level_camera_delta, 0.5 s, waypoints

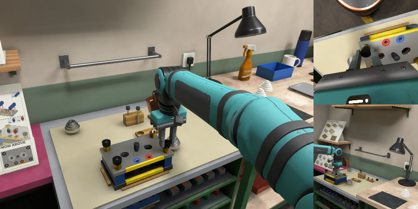R 53 478 660, 0 100 0, -88 0 -48, 29. Camera 601, 2 45 89, 100 -4 0

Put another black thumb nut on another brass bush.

R500503500500637500490
